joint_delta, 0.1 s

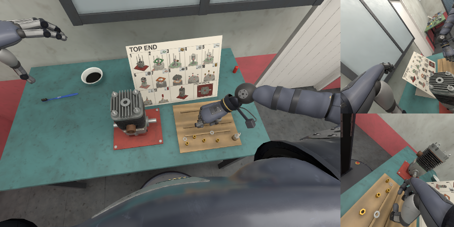R joints 18 68 -57 109 96 -43 -71, 329 -242 76, 0 4 -100, 5 100 4, 15, tips 17 26 106, 17 68 108, 7 43 74, -9 40 66, -22 39 59. L joints 43 66 -30 114 105 -54 -26, 500 201 423, 21 -37 -91, -45 79 -42, 96, tips 15 23 117, 21 -116 117, 4 -117 119, -12 -118 115, -28 -114 94. Torso joints 769. Base. Head -16 63. Camera 111 -17 732, 43 -12 -89, -27 -96 0

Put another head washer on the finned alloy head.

R438524507466555564431499t500500500i500500500m500500500r500500500l500500500 L500499500499500500499500t501500500m500500500l499500500 B500500500 E500500
